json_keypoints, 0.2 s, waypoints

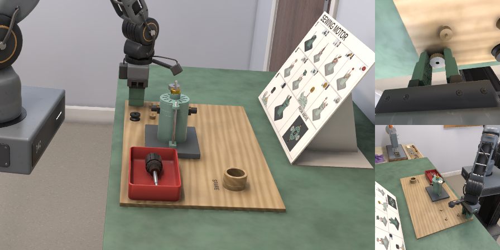R 336 322 825, 0 -1 -100, 13 -99 1, 25. Base. Camera 505 -1205 1409, -2 92 -39, 99 5 8
{"arm": {"points": [336.9, 322.8, 944.9, 333.4, 344.2, 824.8, 339.3, 299.9, 825.1]}, "base": [0.0, 0.0, 0.000]}

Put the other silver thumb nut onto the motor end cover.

{"arm": {"points": [336.8, 322.9, 964.9, 331.9, 339.8, 844.8, 340.9, 304.3, 845.0]}, "base": [0.3, 0.0, 0.000]}
